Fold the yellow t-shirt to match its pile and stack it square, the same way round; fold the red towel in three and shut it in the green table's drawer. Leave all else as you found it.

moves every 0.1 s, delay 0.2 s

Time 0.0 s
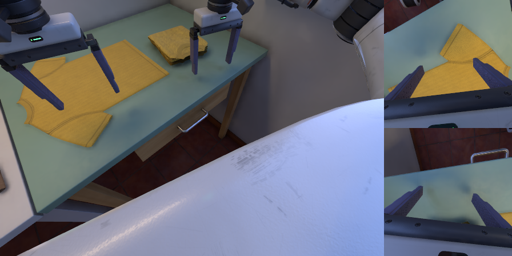C558 R519584370500600500410500457128e581528329 L433573321500600500410500457128e395515256 E474558

hold
E510495
E535482
E567466
E592453
E599450
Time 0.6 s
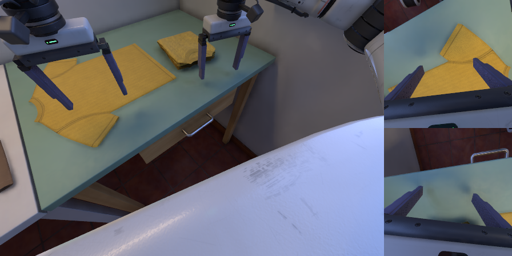C556 R530585367500600500407500464128e588528321 L440574325500600500407500464128e397516264 E479555

E585457
E554473
hold
hold
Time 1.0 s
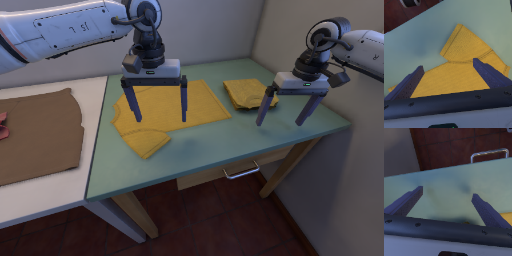C543 R582589340500600500400500506128e617532274 L484578339500600500400500506128e419520301 E503543

hold
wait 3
E502499
E518497
E547493
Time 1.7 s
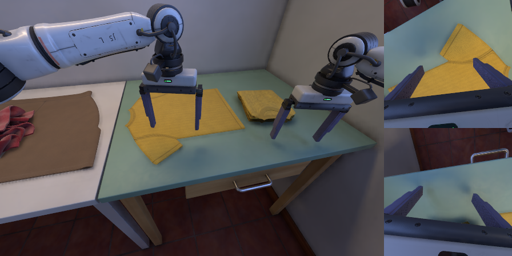C542 R586589337500600500400500509128e618533270 L487578339500600500400500509128e422520303 E505542

E580489
E609485
E625483
E627482
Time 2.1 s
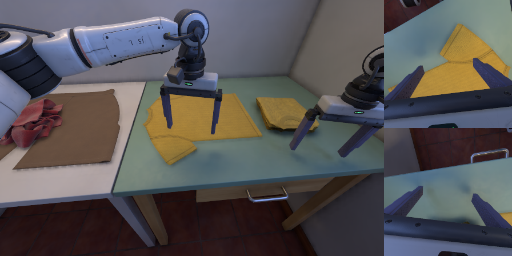C541 R608590315500600500405500531128e624533242 L512579339500600500405500531128e440521319 E518540

E612484
E584488
hold
hold
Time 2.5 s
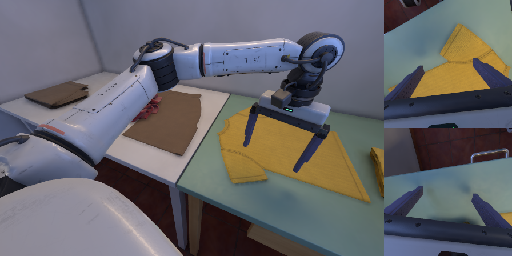C537 R635591255500600500430500571128e617535183 L562580321500600500430500571128e489522336 E545536

hold
hold
hold
hold
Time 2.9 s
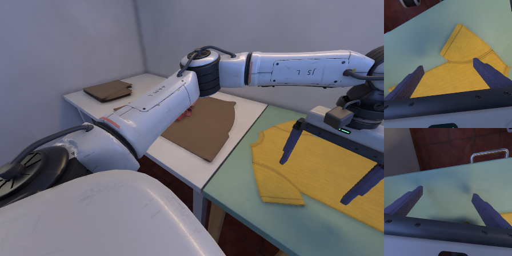C535 R638592232500600500443500582128e607535164 L576581309500600500443500582128e506523336 E555535

hold
E497503
E478515
E448535
E413557
E387575
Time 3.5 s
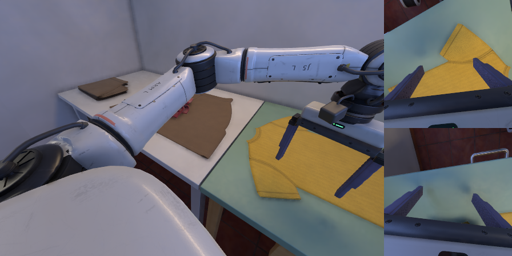C537 R638591239500600500439500579128e610535170 L572580313500600500439500579128e501522336 E552537

E373584
E375583
E392571
E423550
